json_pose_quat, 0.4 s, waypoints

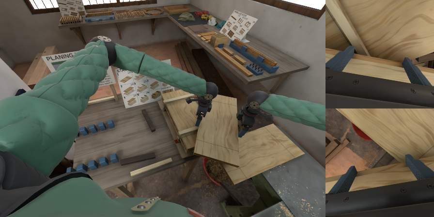R 662 -284 933, -1 -3 -100, -100 4 1, 110. L 672 -54 933, 1 3 -100, 100 -4 1, 110. Base. Head 16 49. Camera 142 17 1579, 63 18 -76, 27 -96 -1
{"right": {"position": [0.662, -0.284, 0.933], "rotation": [0.014, 0.693, -0.721, 0.005], "gripper": 0.110}, "left": {"position": [0.672, -0.054, 0.933], "rotation": [0.006, -0.721, -0.693, -0.013], "gripper": 0.110}, "base": [0.000, 0.000, 0.000], "head": [0.278, 0.851]}

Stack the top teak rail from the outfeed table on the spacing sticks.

{"right": {"position": [0.723, -0.183, 0.937], "rotation": [0.000, 0.793, -0.609, 0.001]}, "left": {"position": [0.669, 0.019, 0.938], "rotation": [-0.002, -0.609, -0.793, -0.001]}, "head": [0.275, 0.849]}
